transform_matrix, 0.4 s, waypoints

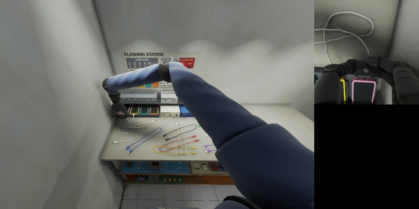R 827 205 49, 2 1 -100, 14 99 1, 0, tips 0 -11 158, 15 7 158, -15 16 163. Base. Camera 143 -14 758, 75 -12 -65, -15 -99 0
matrix: -0.990 0.137 0.022 0.827 0.137 0.990 0.008 0.205 -0.021 0.011 -1.000 0.049; gripper: 0.000; thumb: 0.000 -0.011 0.158; index: 0.015 0.007 0.158; middle: -0.015 0.016 0.163
base: 0.000 0.000 0.000

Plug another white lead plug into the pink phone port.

matrix: -0.991 0.108 0.076 0.828 0.115 0.989 0.089 0.203 -0.066 0.097 -0.993 0.049; thumb: 0.000 -0.007 0.156; middle: -0.015 0.007 0.158
base: 0.000 0.000 -0.001
